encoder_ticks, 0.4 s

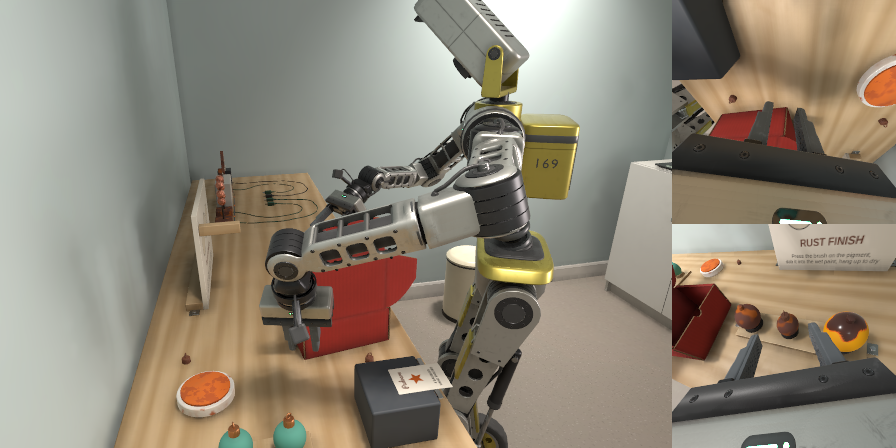R joints 37 32 -61 111 -144 43 14, 460 26 122, 50 68 -53, 81 -59 0, 64. L joints 91 91 -109 85 -69 73 88, 341 506 108, 4 -31 -95, 98 18 -2, 30. Torso joints 467. Base. Camera 98 1122 585, 26 -89 -36, -96 -28 -1
2467,2412,1357,3310,411,2535,2206,64,3082,3087,809,3016,1260,2876,3050,30,467,0,0,2048

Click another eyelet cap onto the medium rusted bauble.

2467,2412,1357,3310,410,2536,2207,64,3007,3226,790,3337,1062,2715,3447,30,467,0,0,2048
